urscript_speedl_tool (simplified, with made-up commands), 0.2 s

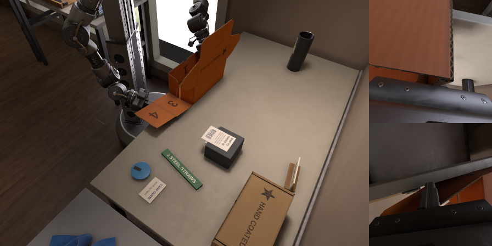R -103 879 840, 94 26 -23, 24 0 97, 0. L 167 809 1097, 47 80 -37, 62 0 78, 9. Base. Camera 884, 1 76 65, 100 -1 0

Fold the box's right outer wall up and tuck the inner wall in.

right: speedl(in_tool([-0.133, -0.032, -0.014, -0.02, 0.05, 0.59]), a=5)
right: rq_move(162)
left: speedl(in_tool([-0.002, 0.005, 0.005, -0.07, -0.01, 0.07]), a=5)
left: rq_move(255)
set_base([0.000, 0.000, 0.00])
